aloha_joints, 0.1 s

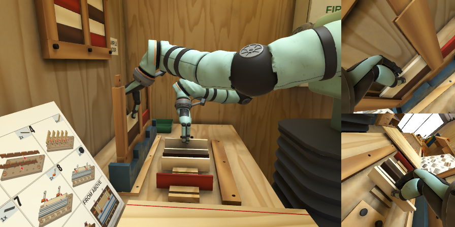R joints 35 32 -25 87 104 -99 -28, 463 -149 71, 0 -1 -100, 0 100 -1, 4, tips 12 33 105, 18 49 105, 5 49 105. L joints 75 8 -44 53 56 -88 74, 633 -34 191, -2 -4 -100, -100 4 2, 5, tips 13 -31 105, 19 -49 106, 4 -48 104. Torso joints 316. Base. Camera 451 593 353, 9 -97 -24, -100 -9 -1
[1.302, 0.143, -0.763, 0.932, 0.972, -1.533, 1.295, 0.06, 0.013, -0.031, 0.105, 0.019, -0.049, 0.106, 0.004, -0.048, 0.104, 0.608, 0.563, -0.434, 1.525, 1.819, -1.736, -0.489, 0.05, 0.012, 0.033, 0.105, 0.018, 0.049, 0.105, 0.005, 0.049, 0.105, 0.316, 0.000, 0.000, 0.000]

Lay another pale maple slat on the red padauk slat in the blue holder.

[1.301, 0.146, -0.760, 0.943, 0.976, -1.545, 1.302, 0.09, 0.013, -0.031, 0.105, 0.019, -0.051, 0.106, 0.004, -0.050, 0.104, 0.615, 0.596, -0.427, 1.596, 1.809, -1.723, -0.400, 0.00, 0.012, 0.042, 0.101, 0.017, 0.046, 0.104, 0.005, 0.044, 0.103, 0.316, 0.000, 0.000, 0.000]
